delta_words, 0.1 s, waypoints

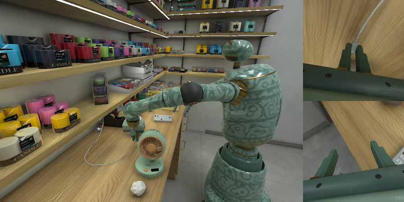R 195 405 922, -47 65 -60, -79 0 62, 70. L -85 483 714, 4 97 25, -99 0 14, 11. Camera 526, 0 34 94, 100 -1 0

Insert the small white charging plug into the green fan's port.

R right 0 tipaway 0 L left 11 up 33 near 20 tipnear 1 cw 6 tipleft 3 close 11
